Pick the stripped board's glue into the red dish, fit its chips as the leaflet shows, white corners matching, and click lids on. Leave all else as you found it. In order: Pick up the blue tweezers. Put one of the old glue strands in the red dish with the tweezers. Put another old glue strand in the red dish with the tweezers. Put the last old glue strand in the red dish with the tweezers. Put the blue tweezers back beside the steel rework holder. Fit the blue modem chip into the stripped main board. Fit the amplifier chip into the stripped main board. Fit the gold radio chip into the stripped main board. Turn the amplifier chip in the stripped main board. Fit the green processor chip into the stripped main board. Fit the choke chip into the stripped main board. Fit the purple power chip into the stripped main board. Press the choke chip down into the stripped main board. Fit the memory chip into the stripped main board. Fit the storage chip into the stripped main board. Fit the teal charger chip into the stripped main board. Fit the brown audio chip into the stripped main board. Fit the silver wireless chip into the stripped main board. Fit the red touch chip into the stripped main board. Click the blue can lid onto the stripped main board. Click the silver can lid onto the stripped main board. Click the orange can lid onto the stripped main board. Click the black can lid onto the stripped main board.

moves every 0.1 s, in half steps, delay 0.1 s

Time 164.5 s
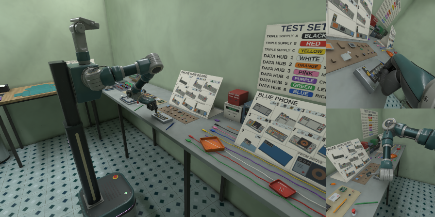C523 R479628539538590480578457455000t521544580i517548625m506543574r490540567l478539559e481540519

R497500499
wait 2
R500502500500496500500
R503506501498492501500
R503508501498492501500
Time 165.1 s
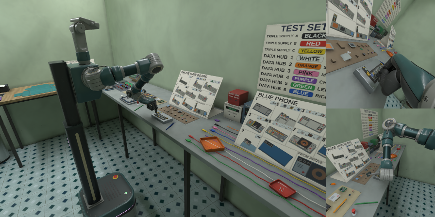C523 R479628539538590480579457455000t521544580i517548625m506543574r490540567l478539559e481540519

R500506500500494500500
R497506499
R498506501
R498506501
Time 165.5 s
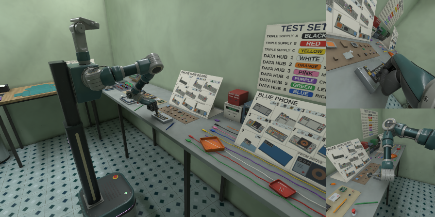C523 R480630539538590481581457459000t521544580i517548625m506543574r490540567l478539559e481541519

hold
R497500499500502500500
R496500500500506500500
R496500500499508498500
